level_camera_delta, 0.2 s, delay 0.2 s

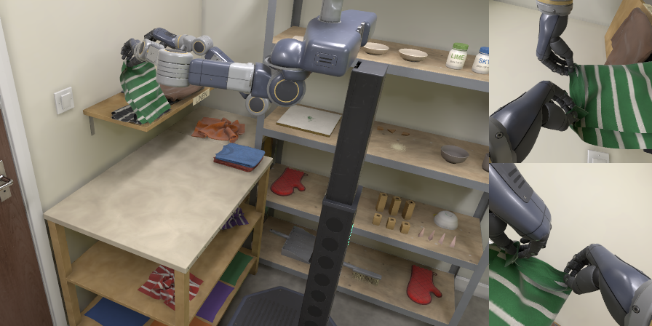R -352 463 1630, -71 64 30, -63 -77 13, 0, tips 16 40 123, 21 55 125, 4 54 125, -13 49 122, -28 51 109. L -394 490 1523, -67 66 34, -7 40 -91, 1, tips 16 -41 123, 21 -57 125, 4 -57 125, -13 -53 122, -27 -55 109. Base. Camera 1837, 4 50 86, 100 -7 0

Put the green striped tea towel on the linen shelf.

R472525518500500500501t500507498i499495498m500498499r500500500l500500500 L472523518500500500499t501495498i500504498m500502499r500499500l500499500 B500500500
